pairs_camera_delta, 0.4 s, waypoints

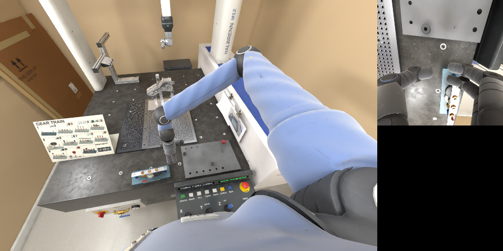R -110 205 860, 0 66 75, 21 74 -64, 29, tips 0 -26 158, 15 25 160, -15 25 160. Base. Camera 873, 0 -66 -75

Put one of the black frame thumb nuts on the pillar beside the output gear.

position x=+76 y=-22 z=+64 rotation rx=+0.2 ry=+0.5 rz=+0.8 thumb thumb_x=+0 thumb_y=+0 thumb_z=+0 index index_x=+0 index_y=+0 index_z=+0 middle middle_x=+0 middle_y=+0 middle_z=+0
